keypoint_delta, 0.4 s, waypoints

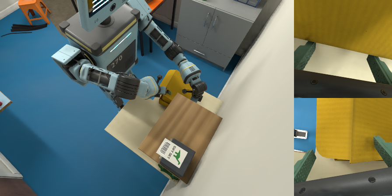R 72 1047 587, 35 89 30, 93 -29 -23, 108. L 300 1119 538, 0 100 -2, 47 2 88, 96. Base. Camera 1936, -3 89 46, 100 3 0

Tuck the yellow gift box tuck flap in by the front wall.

R508497537507505488496508452 L500501500 B500500500
